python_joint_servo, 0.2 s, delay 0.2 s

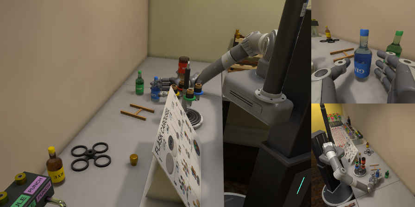R joints 35 98 44 71 11 72 -70, 636 210 61, 0 99 -10, 100 0 0, 74, tips 0 -49 176, 30 47 178, 0 48 178, -30 47 178. Torso joints 839. Base. Camera -530 759 660, 80 -37 -47, -40 -91 3
arm.servo_j([0.614, 1.702, 0.772, 1.244, 0.198, 1.261, -1.218])
arm.gripper.move(0.074)
arm.move_thumb(0.000, -0.049, 0.176)
arm.move_index(0.030, 0.047, 0.178)
arm.move_middle(0.000, 0.048, 0.178)
arm.move_ring(-0.030, 0.047, 0.178)
torso.move(0.839)
base.move(0.000, 0.000, 0.000)

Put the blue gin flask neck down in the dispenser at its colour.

arm.servo_j([0.612, 1.702, 0.774, 1.248, 0.204, 1.251, -1.217])
arm.gripper.move(0.068)
arm.move_thumb(0.000, -0.044, 0.176)
arm.move_index(0.030, 0.042, 0.178)
arm.move_middle(0.000, 0.043, 0.178)
arm.move_ring(-0.030, 0.042, 0.178)
